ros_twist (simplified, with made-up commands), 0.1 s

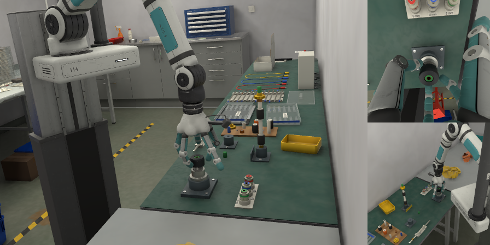R 546 119 104, 0 0 -100, -45 -89 0, 51, tips 0 -34 147, 111 -36 131, 20 27 146, -20 27 146, -111 -36 131. Base. Camera 1319 -557 553, -73 61 -31, 66 75 -9

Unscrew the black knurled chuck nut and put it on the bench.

twist: {linear: {x: 0.000, y: 0.000, z: 0.000}, angular: {x: -0.01, y: 0.00, z: -1.95}}
gripper: {position: 0.038}
thumb: {thumb_x: 0.000, thumb_y: 0.032, thumb_z: 0.000}
index: {index_x: 0.000, index_y: 0.000, index_z: 0.000}
middle: {middle_x: -0.020, middle_y: -0.030, middle_z: 0.000}
ring: {ring_x: 0.020, ring_y: -0.030, ring_z: 0.000}
little: {little_x: 0.000, little_y: 0.000, little_z: 0.000}
cmd_vel: {linear: {x: 0.000, y: 0.000}, angular: {z: 0.00}}
